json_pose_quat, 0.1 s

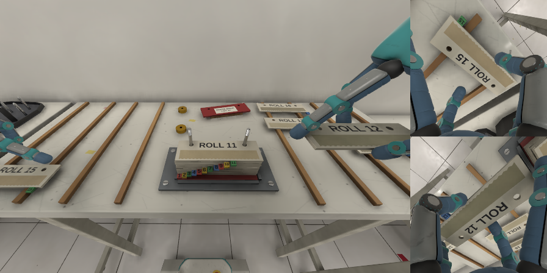R 288 -199 121, 0 -1 -100, 100 1 0, 42, tips 0 -28 123, 83 0 119, 0 27 123, -83 0 119. L 295 353 47, 0 0 -100, -100 -2 0, 56, tips 0 35 123, 95 0 110, 0 -35 123, -93 0 111. Base. Head 0 43. Camera 159 0 235, 73 0 -68, 0 -100 0
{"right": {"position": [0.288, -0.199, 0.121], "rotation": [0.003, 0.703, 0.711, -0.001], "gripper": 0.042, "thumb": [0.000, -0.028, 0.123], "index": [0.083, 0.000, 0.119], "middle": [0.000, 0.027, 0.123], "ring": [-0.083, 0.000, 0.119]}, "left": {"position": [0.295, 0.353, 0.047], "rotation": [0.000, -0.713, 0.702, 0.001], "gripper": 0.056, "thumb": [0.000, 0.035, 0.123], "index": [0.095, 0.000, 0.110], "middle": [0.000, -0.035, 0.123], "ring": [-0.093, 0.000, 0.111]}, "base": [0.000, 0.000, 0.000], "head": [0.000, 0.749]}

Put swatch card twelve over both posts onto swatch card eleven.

{"right": {"position": [0.288, -0.145, 0.124], "rotation": [0.000, 0.706, 0.708, 0.002], "gripper": 0.027, "thumb": [0.000, -0.022, 0.121], "index": [0.082, 0.000, 0.119], "middle": [0.000, 0.019, 0.120], "ring": [-0.087, 0.000, 0.116]}, "left": {"rotation": [0.000, -0.713, 0.701, 0.001], "index": [0.097, 0.000, 0.109], "ring": [-0.096, 0.000, 0.108]}, "head": [0.001, 0.749]}
